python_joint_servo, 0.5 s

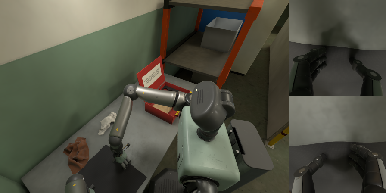R joints 99 6 -126 97 -54 6 24, 474 -20 18, -1 0 -100, -91 42 1, 60, tips 0 -40 145, 23 37 146, 0 37 146, -23 37 146. L joints 96 28 -125 82 -59 10 -61, 583 220 18, -1 0 -100, 90 -43 -1, 60, tips 0 39 145, 23 -38 147, 0 -38 147, -23 -38 146. Torso joints 738. Base. Camera 237 325 1016, 13 -72 -69, -98 -17 -1
right.servo_j([1.734, 0.105, -2.207, 1.687, -0.939, 0.102, 0.418])
right.gripper.move(0.060)
right.move_thumb(0.000, -0.040, 0.145)
right.move_index(0.023, 0.037, 0.146)
right.move_middle(0.000, 0.037, 0.146)
right.move_ring(-0.023, 0.037, 0.146)
left.servo_j([1.675, 0.485, -2.184, 1.428, -1.030, 0.171, -1.060])
left.gripper.move(0.060)
left.move_thumb(0.000, 0.039, 0.145)
left.move_index(0.023, -0.038, 0.147)
left.move_middle(0.000, -0.038, 0.147)
left.move_ring(-0.023, -0.038, 0.146)
torso.move(0.738)
base.move(0.000, 0.000, 0.000)

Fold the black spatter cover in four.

right.servo_j([1.731, 0.103, -2.209, 1.681, -0.937, 0.104, 0.415])
right.gripper.move(0.048)
right.move_thumb(0.000, -0.034, 0.145)
right.move_index(0.023, 0.031, 0.146)
right.move_middle(0.000, 0.031, 0.146)
right.move_ring(-0.023, 0.031, 0.146)
left.servo_j([1.669, 0.483, -2.186, 1.419, -1.026, 0.176, -1.066])
left.gripper.move(0.048)
left.move_thumb(0.000, 0.033, 0.145)
left.move_index(0.023, -0.032, 0.146)
left.move_middle(0.000, -0.031, 0.146)
left.move_ring(-0.023, -0.031, 0.146)
torso.move(0.737)
